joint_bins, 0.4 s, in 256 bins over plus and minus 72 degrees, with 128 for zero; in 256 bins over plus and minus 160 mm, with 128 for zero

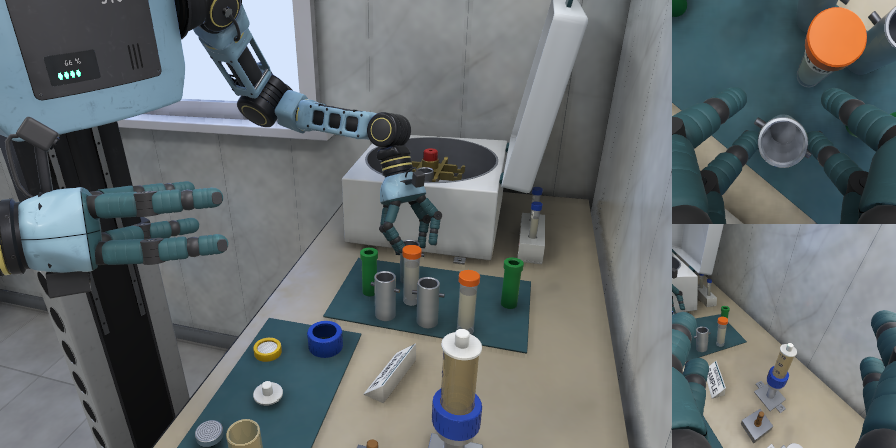R joints 60 71 -77 107 -5 30 149, 518 -132 401, 40 91 -10, 89 -36 29, 112, tips 19 -66 131, 19 66 131, -19 66 131, -19 -66 131. L joints -22 33 17 103 54 -65 50, 402 393 100, 42 -23 -88, -48 -88 0, 48, tips 19 32 131, 19 -32 131, -19 -25 134, -19 24 134. Torso joints 836. Base. Camera 903 -361 602, -61 65 -45, 75 66 -5

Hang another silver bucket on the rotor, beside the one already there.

128 128 128 128 128 128 128 255 128 128 128 128 128 128 128 128 128 128 128 128 125 131 132 136 129 123 135 110 128 128 128 128 128 128 128 130 128 128 127 128 128 128 128 128
